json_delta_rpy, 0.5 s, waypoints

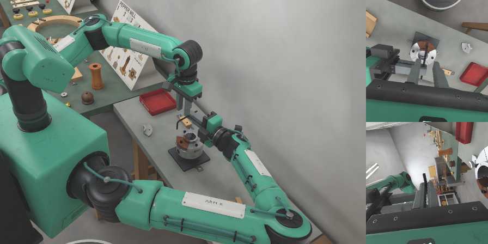R 509 -166 1093, 17 99 0, -1 0 -100, 5. L 479 -153 1131, 0 1 -100, 17 98 1, 26. Base. Camera -237 -661 1855, 61 43 -66, 61 -79 5

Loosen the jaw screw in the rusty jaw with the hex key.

{"right": {"position": {"x": -0.6, "y": 2.8, "z": 0.4}, "rotation": {"roll": 0.0, "pitch": -0.1, "yaw": 0.0}, "grip": 0.00}, "left": {"position": {"x": -2.6, "y": -0.7, "z": -35.0}, "rotation": {"roll": -0.2, "pitch": 0.5, "yaw": 0.5}}, "base": {"forward": -0.1, "left": -0.1, "turn_left": 0.0}}
